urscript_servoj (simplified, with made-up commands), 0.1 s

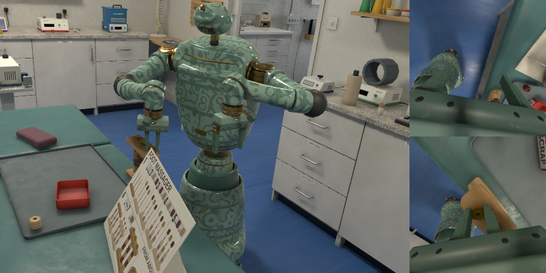R joints 85 4 -72 79 115 -129 -102, 522 23 874, 1 -1 -100, 62 -78 1, 24. L joints 96 63 -75 113 135 -124 -20, 468 308 946, 0 0 -100, 92 -39 0, 95. Torso joints 238. Base. Camera 1546 873 1463, -79 -48 -37, -55 83 8
right: servoj([1.4844, 0.0641, -1.2584, 1.3774, 2.0040, -2.2438, -1.7877])
right: rq_move(198)
left: servoj([1.6841, 1.0986, -1.3144, 1.9764, 2.3504, -2.1653, -0.3413])
left: rq_move(35)
set_torso([0.238])
set_base([0.000, 0.000, 0.0000])

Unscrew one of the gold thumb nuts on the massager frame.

right: servoj([1.4282, 0.0458, -1.1799, 1.3791, 2.0013, -2.3530, -2.2116])
right: rq_move(209)
left: servoj([1.6904, 1.0983, -1.3151, 1.9783, 2.3565, -2.1697, -0.3359])
set_torso([0.236])
set_base([0.000, 0.000, -0.0002])
